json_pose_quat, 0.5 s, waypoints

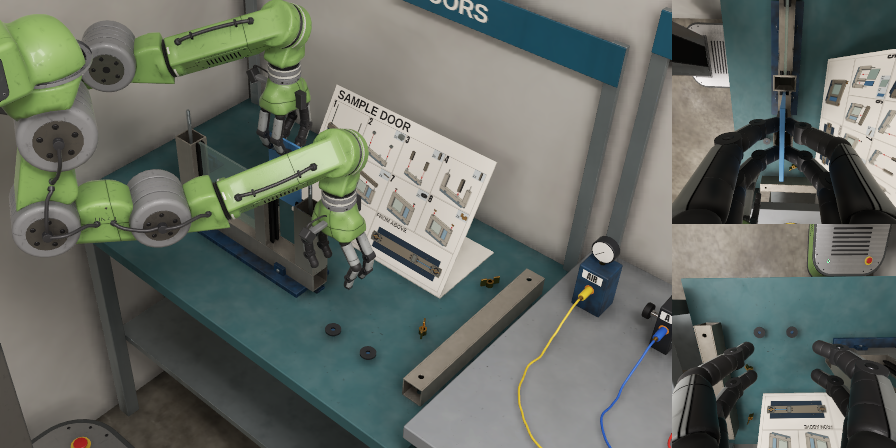R 455 -413 960, 0 0 -100, -2 100 0, 64, tips 18 -41 147, 18 40 146, -18 40 146, -18 -41 147. L 540 -198 1079, -2 1 -100, 100 1 -2, 0, tips 18 5 146, 18 -9 146, -18 -9 145, -18 5 145. Base. Camera -485 -1262 2121, 57 52 -64, 68 -74 1
{"right": {"position": [0.455, -0.413, 0.960], "rotation": [0.002, 0.010, -1.000, -0.001], "gripper": 0.064, "thumb": [0.018, -0.041, 0.147], "index": [0.018, 0.040, 0.146], "middle": [-0.018, 0.040, 0.146], "ring": [-0.018, -0.041, 0.147]}, "left": {"position": [0.540, -0.198, 1.079], "rotation": [0.009, -0.704, -0.710, 0.004], "gripper": 0.000, "thumb": [0.018, 0.005, 0.146], "index": [0.018, -0.009, 0.146], "middle": [-0.018, -0.009, 0.145], "ring": [-0.018, 0.005, 0.145]}, "base": [0.000, 0.000, 0.000]}

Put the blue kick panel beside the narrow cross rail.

{"left": {"position": [0.540, -0.198, 0.994], "thumb": [0.018, -0.025, 0.126], "index": [0.018, 0.035, 0.112], "middle": [-0.018, 0.033, 0.113], "ring": [-0.018, -0.035, 0.114]}}
